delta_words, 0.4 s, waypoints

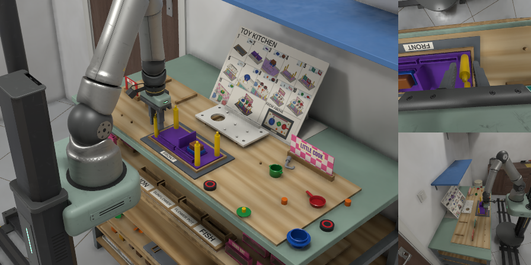R -143 1017 1609, 1 100 0, -64 0 77, 31. Base. Camera 1094, 0 55 84, 100 0 0

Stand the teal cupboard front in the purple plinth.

R up 10 ccw 1 B500501500
